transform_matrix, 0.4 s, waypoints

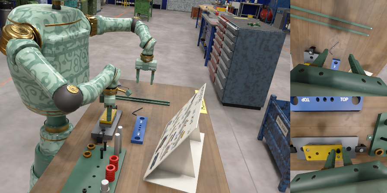R 324 -32 77, 0 -1 -100, 45 -89 1, 22. L 382 269 164, 1 -1 -100, 97 25 0, 66. Base. Camera 786 -957 663, -28 87 -42, 94 34 9
right matrix: 0.893 0.449 -0.002 0.324 0.449 -0.893 -0.009 -0.032 -0.005 0.007 -1.000 0.077; gripper: 0.022
left matrix: -0.248 0.969 0.007 0.382 0.969 0.248 -0.013 0.269 -0.014 0.003 -1.000 0.164; gripper: 0.066
base: 0.000 0.000 0.000

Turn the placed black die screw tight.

right matrix: 0.900 0.437 -0.003 0.324 0.437 -0.900 -0.008 -0.033 -0.006 0.006 -1.000 0.077; gripper: 0.000
